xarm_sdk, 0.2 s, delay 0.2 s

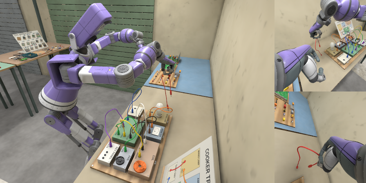R 656 -54 258, 13 -22 -97, 92 39 3, 0, tips 17 41 107, 19 54 108, 6 45 63, -10 43 56. L 487 141 280, -25 -29 -93, -76 65 0, 13, tips 17 -27 107, 17 -67 107, 6 -43 74, -10 -40 66. Base. Camera 395 -999 694, 5 86 -50, 100 -5 1
right.set_servo_cartesian([655.7, -54.0, 258.4, 178.3, 14.8, 112.8])
right.set_gripper_position(0)
right.move_thumb(17.3, 41.0, 107.2)
right.move_index(19.2, 53.5, 108.2)
right.move_middle(6.4, 44.6, 62.9)
right.move_ring(-10.0, 43.2, 56.3)
left.set_servo_cartesian([487.0, 141.4, 280.3, 179.8, -22.1, -130.2])
left.set_gripper_position(119)
left.move_thumb(17.2, -27.0, 106.8)
left.move_index(17.3, -67.4, 107.4)
left.move_middle(6.1, -43.5, 73.8)
left.move_ring(-10.1, -40.2, 66.0)
base.move(0.0, 0.0, 0.0)

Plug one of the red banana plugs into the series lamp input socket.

right.set_servo_cartesian([630.5, -63.6, 330.2, 177.1, 8.1, 114.5])
right.move_thumb(18.3, 47.0, 103.3)
right.move_index(20.0, 48.6, 105.3)
right.move_middle(6.4, 44.6, 63.9)
right.move_ring(-10.8, 43.2, 55.8)
left.set_servo_cartesian([539.9, 97.8, 209.8, 180.2, -21.9, -129.9])
left.set_gripper_position(121)
left.move_thumb(17.1, -27.2, 106.8)
left.move_index(17.0, -67.4, 107.3)
left.move_middle(6.6, -43.5, 73.2)
left.move_ring(-10.0, -40.6, 65.8)
